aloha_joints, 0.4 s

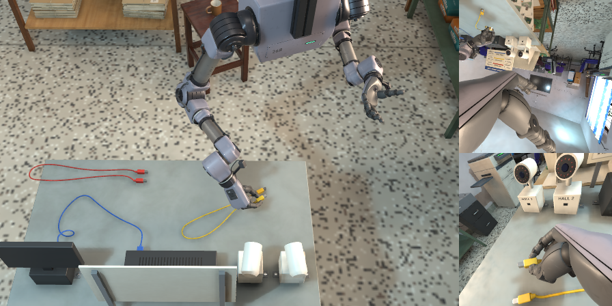R joints -18 21 117 44 -62 40, 378 -232 63, -6 73 -68, 92 -23 -32, 0, tips 12 37 123, 21 58 125, 5 44 63, -12 42 56, -28 39 51. L joints -49 17 134 -35 18 -86, 336 252 335, 86 10 50, -36 82 45, 96, tips 15 12 123, 26 -105 124, 5 -106 125, -16 -106 122, -40 -102 103. Torso joints 529. Base. Camera 1196 -655 1605, -55 21 -81, 35 94 1
[-0.847, 0.295, 2.347, -0.605, 0.307, -1.499, 1.00, 0.015, 0.012, 0.123, 0.026, -0.105, 0.124, 0.005, -0.106, 0.125, -0.016, -0.106, 0.122, -0.040, -0.102, 0.103, -0.317, 0.359, 2.038, 0.766, -1.074, 0.695, 0.00, 0.012, 0.037, 0.123, 0.021, 0.058, 0.125, 0.005, 0.044, 0.063, -0.012, 0.042, 0.056, -0.028, 0.039, 0.051, 0.529, 0.000, 0.000, 0.000]

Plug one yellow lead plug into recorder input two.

[-0.847, 0.293, 2.347, -0.606, 0.307, -1.498, 1.00, 0.015, 0.012, 0.123, 0.026, -0.105, 0.124, 0.005, -0.106, 0.125, -0.016, -0.106, 0.122, -0.040, -0.102, 0.103, -0.234, 0.582, 1.902, 1.043, -1.081, 1.081, 0.00, 0.020, 0.060, 0.113, 0.019, 0.034, 0.113, 0.005, 0.044, 0.063, -0.012, 0.042, 0.056, -0.027, 0.039, 0.051, 0.529, 0.000, 0.000, 0.000]
